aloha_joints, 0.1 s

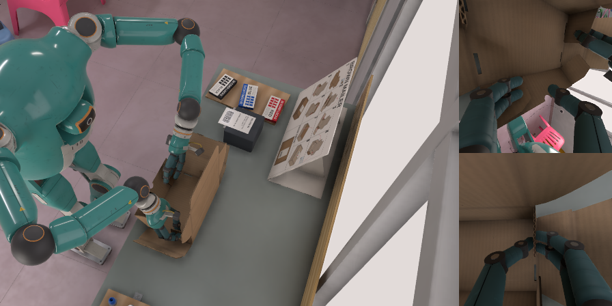R joints 100 63 -92 114 59 -64 173, 541 -165 48, 46 1 -89, 2 -100 0, 0, tips 0 -8 144, 12 6 145, -12 5 147. L joints 84 56 -71 108 -81 47 -29, 447 -3 66, -2 -65 -76, -1 -76 65, 40, tips 0 29 146, 12 -28 147, -12 -28 146. Torso joints 443. Base. Camera 813 -632 1358, -14 52 -84, 93 36 6
[1.471, 0.981, -1.243, 1.890, -1.414, 0.820, -0.509, 0.32, 0.000, 0.029, 0.146, 0.012, -0.028, 0.147, -0.012, -0.028, 0.146, 1.752, 1.103, -1.608, 1.990, 1.031, -1.111, 3.020, 0.00, 0.000, -0.008, 0.144, 0.012, 0.006, 0.145, -0.012, 0.005, 0.147, 0.443, 0.000, 0.000, 0.000]

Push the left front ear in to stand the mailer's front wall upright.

[1.477, 0.979, -1.245, 1.901, -1.424, 0.819, -0.486, 0.32, 0.000, 0.029, 0.145, 0.012, -0.028, 0.146, -0.012, -0.028, 0.146, 1.743, 1.093, -1.616, 1.968, 1.039, -1.103, 3.005, 0.00, 0.000, 0.015, 0.131, 0.012, -0.011, 0.137, -0.012, -0.016, 0.136, 0.443, 0.000, 0.000, 0.000]
